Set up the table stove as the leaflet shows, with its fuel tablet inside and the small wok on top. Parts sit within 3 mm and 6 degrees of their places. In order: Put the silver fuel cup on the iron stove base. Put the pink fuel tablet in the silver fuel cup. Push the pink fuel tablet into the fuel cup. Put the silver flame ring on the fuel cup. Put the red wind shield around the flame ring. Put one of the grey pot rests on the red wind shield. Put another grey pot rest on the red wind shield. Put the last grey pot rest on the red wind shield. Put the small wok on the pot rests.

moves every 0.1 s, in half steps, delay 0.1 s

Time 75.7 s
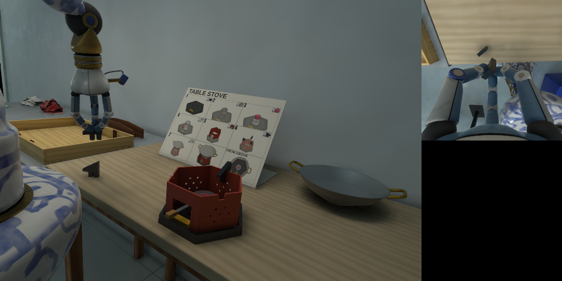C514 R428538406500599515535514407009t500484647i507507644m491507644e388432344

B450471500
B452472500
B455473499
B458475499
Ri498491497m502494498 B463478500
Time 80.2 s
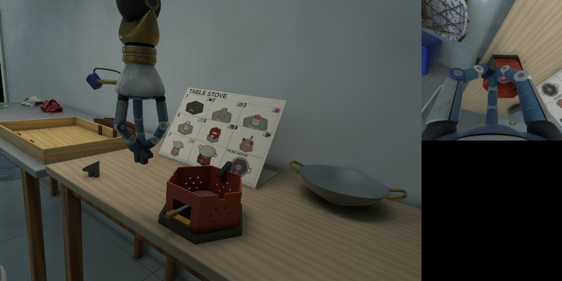C514 R470534369504600499554498584008t500484647i506507645m492507644e425431310

R537502541494462501500
R537500541494462501500
R539502538494466501500
R536508535496470503500
R531518529496472503500
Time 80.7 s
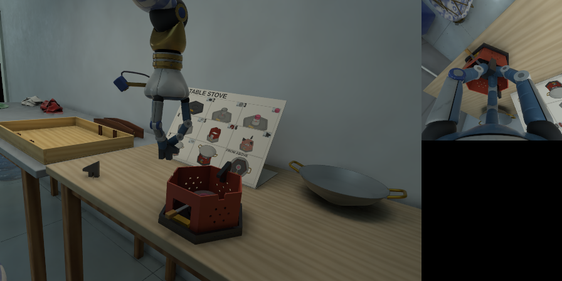C514 R480535380504600494522505597008t500484647i506507645m492507644e433439323

R519532519498482500500e513530530
R509540509500492500500e503524522
R502526502
hold
R500498500
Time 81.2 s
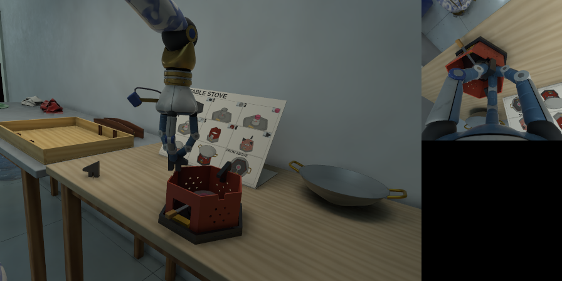C514 R484542383503600493511507599008t500484647i506507645m492507644e437446330

hold
R500500500
R501508494501500506500
R500516488500500510500
R501522492
R499524496500500502500
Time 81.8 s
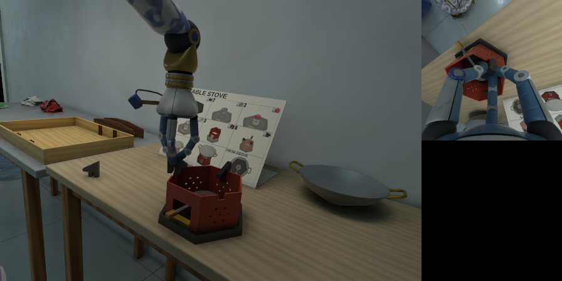C514 R484544382500600493510507599008t500484647i506507645m492507644e439446330

R500522498
R502516500
R500508500i495494496m504495498
hold
hold
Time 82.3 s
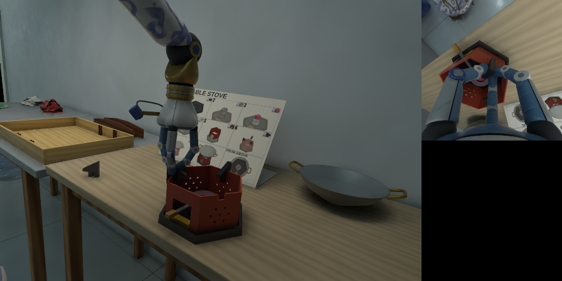C514 R484549382499600493510507599008t500484647i506507645m492507644e440448331

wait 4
R500500498
hold
hold
hold
Rt500505498i498496498m502498498
Rt500499500i499500500m501500500
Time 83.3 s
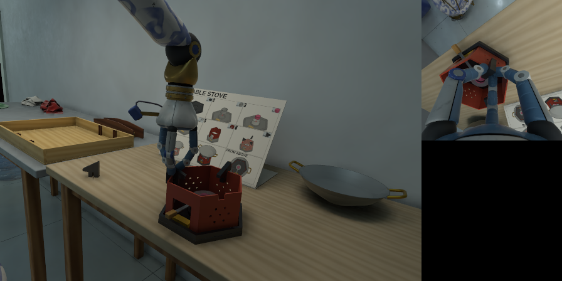C514 R484549382499600493510507599008t500484647i506508644m492507644e440448331

Ri501500500m499500500
Rt500499500i502501500m498501500
Rt500499500m497501500
Rt500498499i503501500m497501500
Rt500494499i510504501m493503501
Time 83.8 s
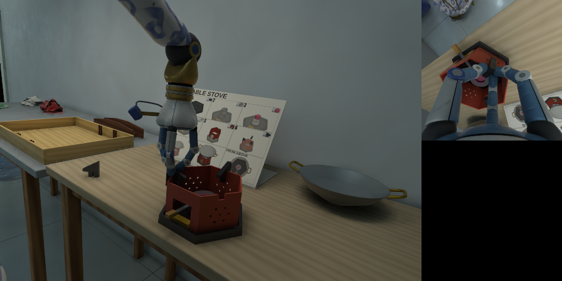C514 R484549382499600493510507599013t500482647i508509645m490509644e440448331

Rt500495500i510503502m493502502
Rt500497500i509502501m493502502
hold
Rm497501501
Ri502500501
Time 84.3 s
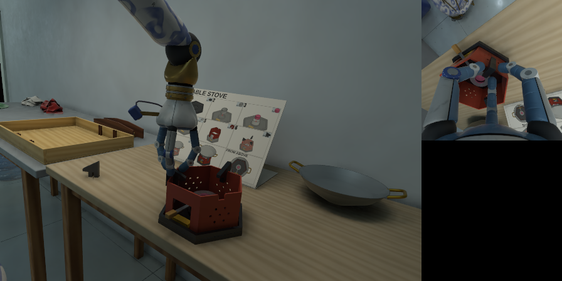C514 R484549382499600493510507599028t500477647i518512646m482511646e440448331

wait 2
R498466502t500494500i505503500m495503500
R494436503502502500500m494503500
R475442494512510496500
R453462485519516493500
R442482477523520492500
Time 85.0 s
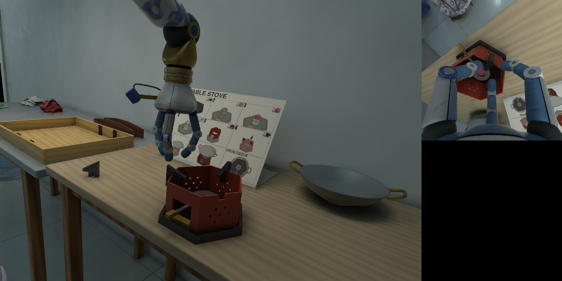C514 R481540382500600497514503599040t500472647i524514647m476514647e437442325

R439496475525522494500
R442502477526522496500
R442504479524522498500
R443506487523524502500
R443508499523526506500
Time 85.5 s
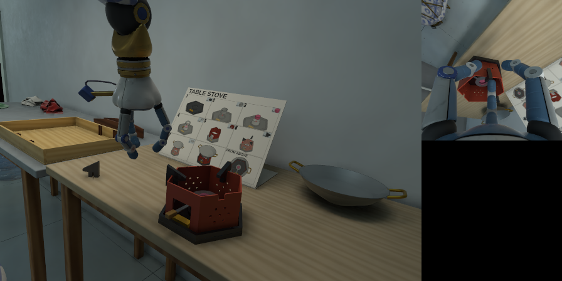C514 R465538376507598520533479592042t500471647i525515647m475515647e428429307

R443512513520526509500e481494485
R441514526516528512500e476502504
R440516542510528515500e473512523
R440516554505528517500
R440518566495526517500
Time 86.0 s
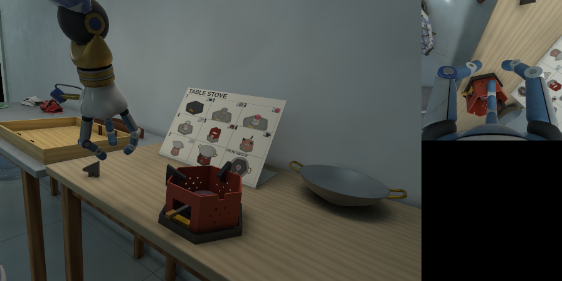C514 R449542382505594534558469575042t500471647i525515647m475515647e422429305

R441518576486524514500
R446518582480522511500
R448516583475520510500
R448516581475520508500
R450518577476520504500
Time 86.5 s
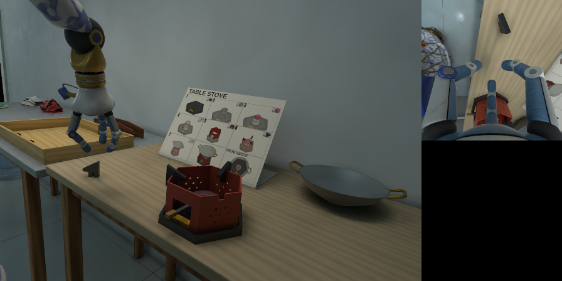C514 R433546402500598519577488562042t500471647i525515647m475515647e409445323

R454524564480516501500
R463534548484512503500
R478540530490508502500
R490540514
R497524505500500502500
